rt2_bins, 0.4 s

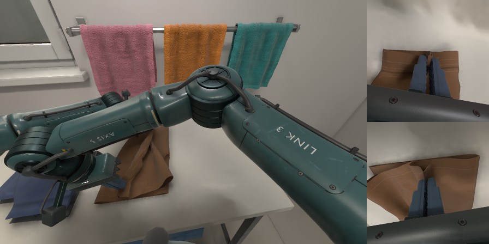R 351 126 816, 19 -34 -92, 5 94 -34, 2. L 627 47 815, 53 -41 -75, -22 -91 34, 7. Base. Camera 115 -13 1188, 79 -12 -60, -15 -99 0

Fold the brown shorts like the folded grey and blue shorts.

0 128 128 125 128 128 128 251 128 128 127 127 128 127 238 128 128 128
